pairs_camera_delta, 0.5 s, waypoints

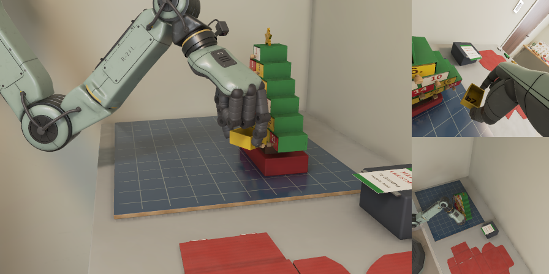R 66 -7 783, 10 92 37, 66 22 -72, 30, tips 20 23 149, 19 91 150, 8 54 76, -13 52 67. Base. Camera 363, -1 -95 -31

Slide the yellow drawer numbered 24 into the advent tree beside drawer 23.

position x=-13 y=+80 z=+24 rotation rx=+0.1 ry=+12.1 rz=+4.5 grip=-15 thumb thumb_x=+1 thumb_y=+10 thumb_z=-1 index index_x=+1 index_y=-10 index_z=-1 middle middle_x=+0 middle_y=+0 middle_z=+0 ring ring_x=+0 ring_y=+0 ring_z=+0
